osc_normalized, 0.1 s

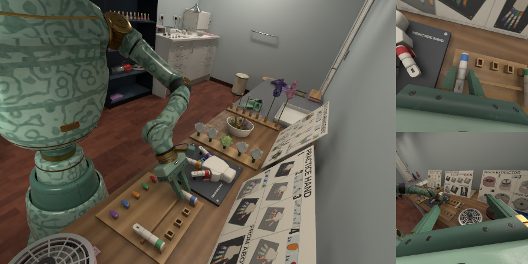R 370 -356 361, 69 70 -20, 72 -70 5, 110. L 554 145 43, 58 9 -81, 15 -99 0, 28. Base. Camera 802 -255 572, -44 73 -53, 78 60 18

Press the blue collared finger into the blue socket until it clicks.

[0.000, 0.000, 0.000, 0.000, 0.000, 0.000, -1.00, 0.000, 0.000, 0.000, 0.000, 0.000, 0.000, 1.00, 0.000, 0.000, 0.000]
